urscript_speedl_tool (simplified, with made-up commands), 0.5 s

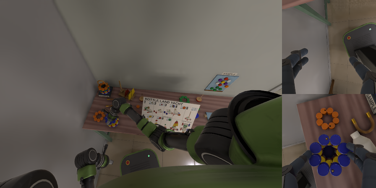R -255 833 317, -39 90 18, 31 -6 95, 84, tips 0 -50 145, 12 50 147, -12 51 146. L -257 824 27, -27 96 10, 92 29 -25, 100, tips 0 59 145, 12 -58 147, -12 -58 146. Base. Camera 1783, 0 83 55, 100 0 0

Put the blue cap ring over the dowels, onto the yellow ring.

right: speedl(in_tool([-0.025, -0.002, 0.052, 0.00, 0.00, 0.00]), a=5)
right: rq_move(115)
right: set_thumb([0.000, -0.015, 0.000])
right: set_index([0.000, 0.013, 0.000])
right: set_middle([0.000, 0.017, 0.000])
left: speedl(in_tool([0.000, 0.000, 0.000, 0.00, 0.00, 0.00]), a=5)
left: rq_move(52)
left: set_thumb([0.000, 0.000, 0.000])
left: set_index([0.000, 0.000, 0.000])
left: set_middle([0.000, 0.000, 0.000])
set_base([0.000, 0.000, 0.000])
